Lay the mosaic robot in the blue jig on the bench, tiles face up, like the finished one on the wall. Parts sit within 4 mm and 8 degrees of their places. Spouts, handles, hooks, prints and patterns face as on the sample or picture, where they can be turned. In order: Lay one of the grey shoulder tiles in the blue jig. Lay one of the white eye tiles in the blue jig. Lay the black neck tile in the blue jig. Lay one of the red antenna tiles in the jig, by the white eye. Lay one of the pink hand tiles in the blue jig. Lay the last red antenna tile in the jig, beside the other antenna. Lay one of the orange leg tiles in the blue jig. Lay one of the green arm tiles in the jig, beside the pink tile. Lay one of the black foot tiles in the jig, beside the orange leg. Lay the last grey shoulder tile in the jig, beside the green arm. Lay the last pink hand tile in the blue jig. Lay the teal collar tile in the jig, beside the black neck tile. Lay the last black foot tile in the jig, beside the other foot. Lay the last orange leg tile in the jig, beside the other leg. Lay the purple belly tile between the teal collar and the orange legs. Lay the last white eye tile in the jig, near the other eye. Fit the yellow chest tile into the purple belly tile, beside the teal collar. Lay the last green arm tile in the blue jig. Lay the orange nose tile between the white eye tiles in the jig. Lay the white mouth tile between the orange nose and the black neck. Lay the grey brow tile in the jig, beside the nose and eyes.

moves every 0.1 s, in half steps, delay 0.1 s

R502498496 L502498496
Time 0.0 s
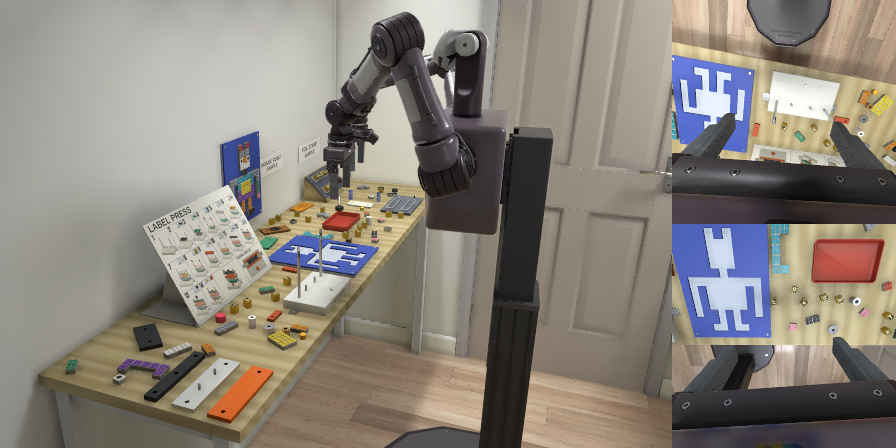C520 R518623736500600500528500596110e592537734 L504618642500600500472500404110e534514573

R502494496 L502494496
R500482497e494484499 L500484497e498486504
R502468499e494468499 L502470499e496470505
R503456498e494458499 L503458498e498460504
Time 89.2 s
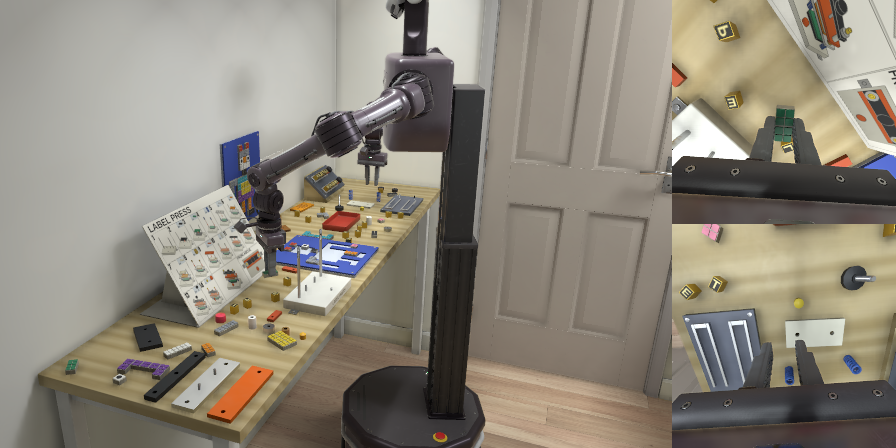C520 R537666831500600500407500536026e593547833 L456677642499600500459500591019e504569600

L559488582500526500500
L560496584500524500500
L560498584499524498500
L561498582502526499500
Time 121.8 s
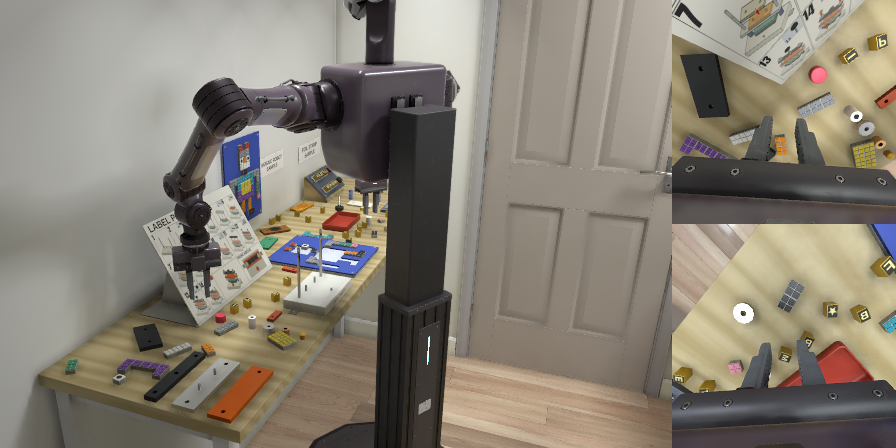C520 R535674769500600500414500449028e587559744 L418666579500600500595499531025e448544535

R542516582501492502500
R538524575501494502500
R532528562502496499500
R523526547502496499500
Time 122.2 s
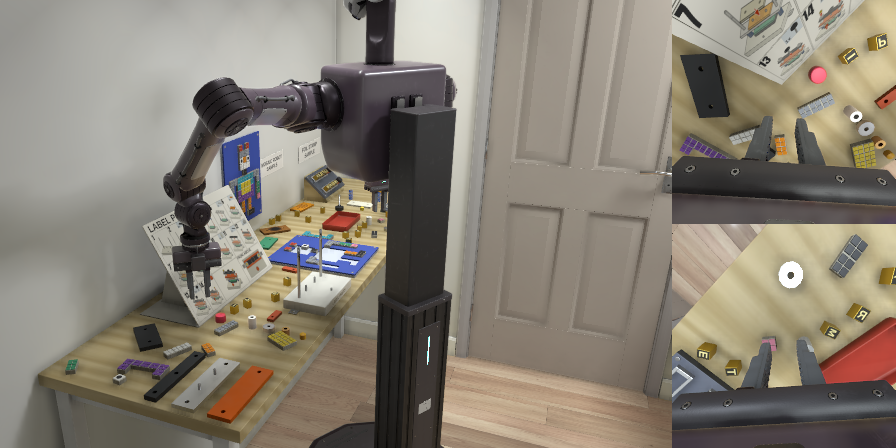C520 R542678785500600500416499446028e585561744 L418666579500600500595500531025e448544535

R513516522
R504504507
hold
hold
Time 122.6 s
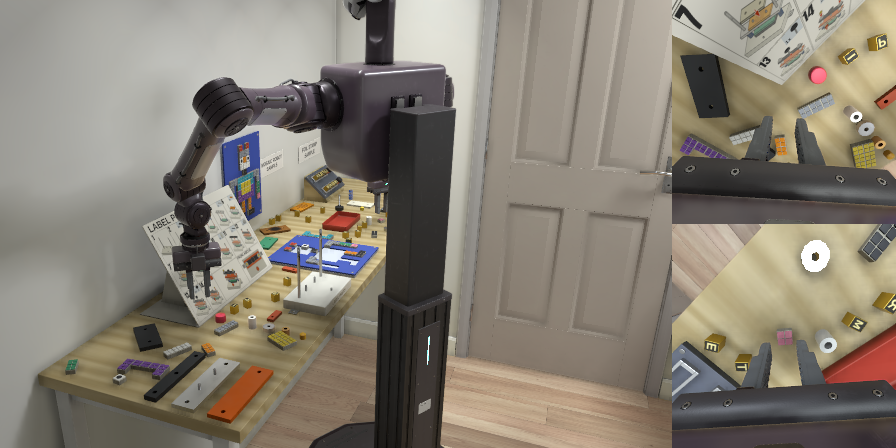C520 R544682790500600500417500444028e581564744 L418666579500600500595500531025e448544535

R501512497
R501526497
R500530496
R501526497
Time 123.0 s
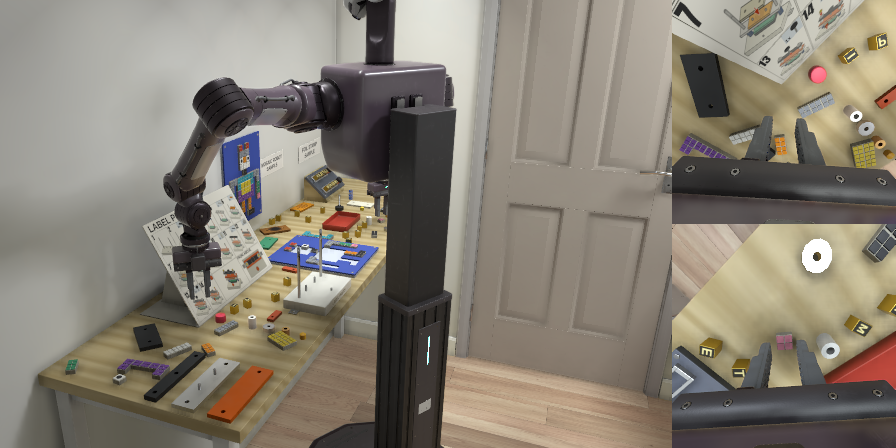C520 R544686789500600500417500445028e579567744 L418666579500600500595500531025e448544535

R502520499
R502514499
hold
hold
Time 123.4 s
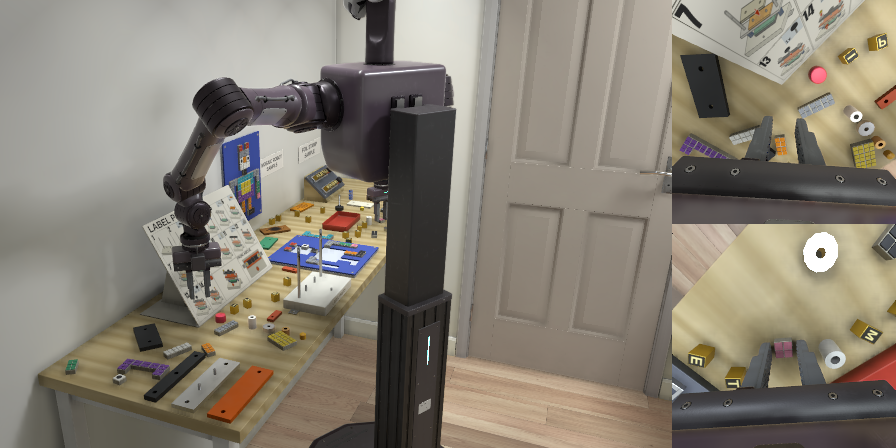C520 R544690789500600500417500445028e578569744 L418666579500600500595500531025e448544535

R502500499501500502483
hold
hold
R502498499
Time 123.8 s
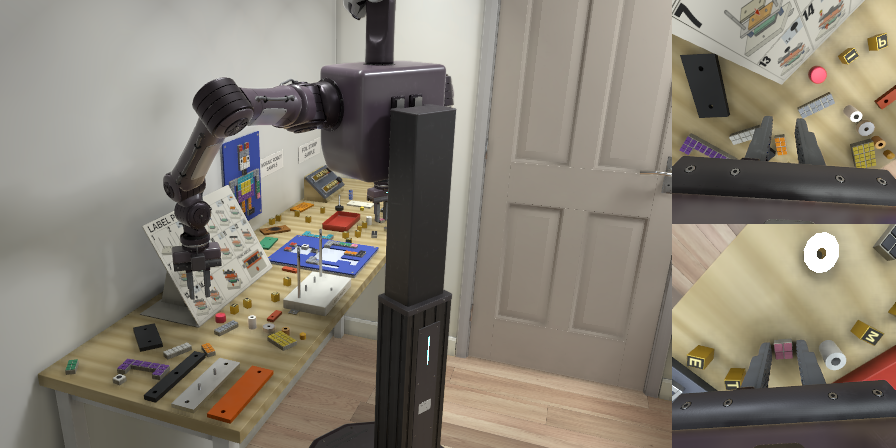C520 R544690789499600500417500445020e578569744 L418666579500600500595500531025e448544535

hold
R502498499
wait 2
R502468499
R500438493
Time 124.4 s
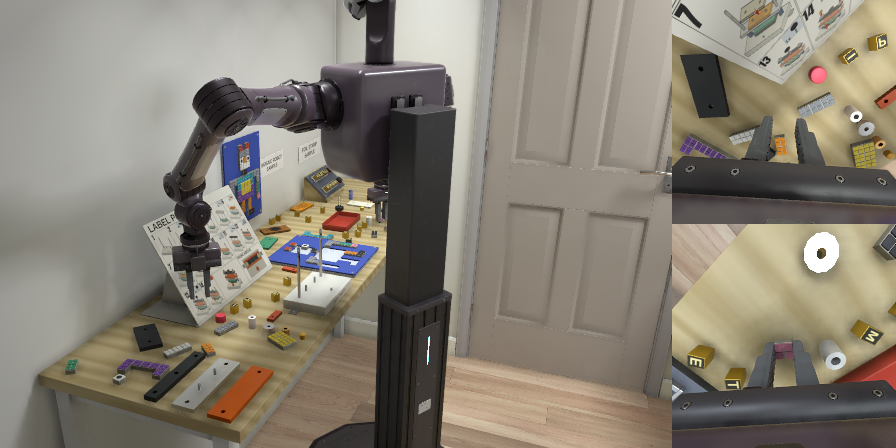C520 R544689789500600500417500444020e578569744 L418666579500600500595500531025e448544535

R490430468500506500500
R479438438499514498500
R470456415499520498500
R463476403500524500500
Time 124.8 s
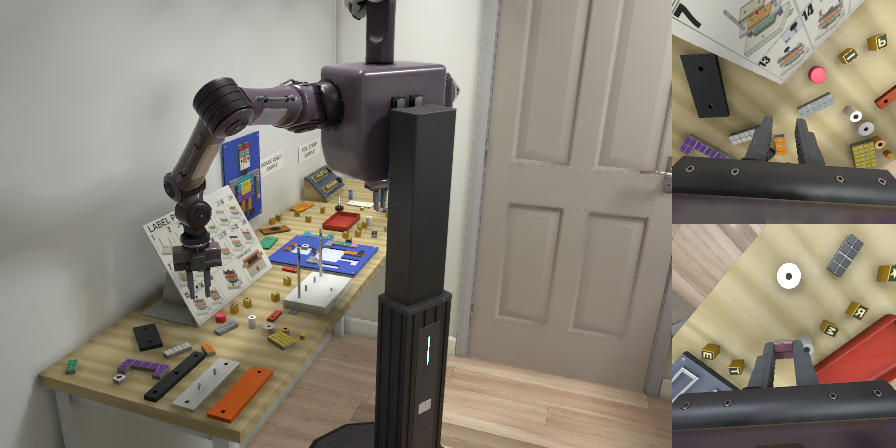C520 R540674777500600501412500453020e589560743 L418666579500600500595500531025e448544535

R460490398498526501500
R462496397498526501500e500500500
R464498396500524500500
R464500396500524500500
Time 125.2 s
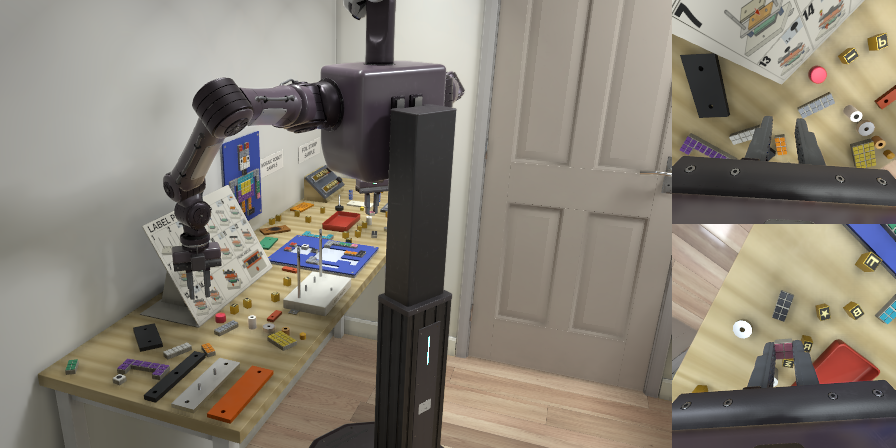C520 R532673758500600501405500468020e591560743 L418666579500600500595499531025e448544535

R463500396498526501500
R462500397498526501500
R462500397500526500500
R462500397500526500500e444518508
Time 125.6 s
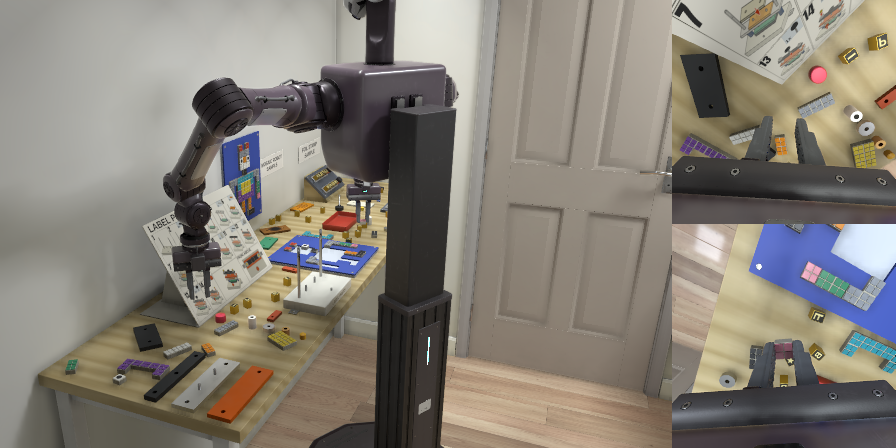C520 R523673735500600501401500487020e587563744 L418666579500600500595500531025e448544535

R463500396500524500500
R462498397500524500500
R463500396498526501500
R463500399498526501500
